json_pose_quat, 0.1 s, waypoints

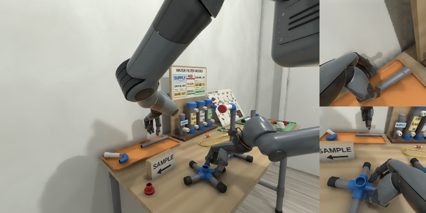R 344 164 20, -20 45 -87, 97 24 -9, 11, tips 16 27 123, 25 64 125, 6 44 66, -13 42 59. L 650 389 75, 4 -5 -100, -76 -65 0, 33, tips 17 -22 123, 26 -72 125, 6 -71 125, -13 -40 66. Camera -173 343 351, 99 1 -16, 1 -100 -4
{"right": {"position": [0.344, 0.164, 0.020], "rotation": [0.225, -0.603, -0.756, -0.119], "gripper": 0.011, "thumb": [0.016, 0.027, 0.123], "index": [0.025, 0.064, 0.125], "middle": [0.006, 0.044, 0.066], "ring": [-0.013, 0.042, 0.059]}, "left": {"position": [0.650, 0.389, 0.075], "rotation": [0.014, 0.909, -0.417, 0.028], "gripper": 0.033, "thumb": [0.017, -0.022, 0.123], "index": [0.026, -0.072, 0.125], "middle": [0.006, -0.071, 0.125], "ring": [-0.013, -0.040, 0.066]}}

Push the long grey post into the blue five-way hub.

{"right": {"position": [0.345, 0.164, 0.021], "gripper": 0.000, "thumb": [0.017, 0.030, 0.123], "index": [0.025, 0.061, 0.125], "middle": [0.006, 0.044, 0.067], "ring": [-0.013, 0.042, 0.060]}, "left": {"position": [0.652, 0.388, 0.068], "rotation": [0.012, 0.907, -0.421, 0.027], "gripper": 0.034, "thumb": [0.017, -0.021, 0.124], "index": [0.026, -0.072, 0.124], "middle": [0.006, -0.072, 0.125], "ring": [-0.013, -0.041, 0.067]}}
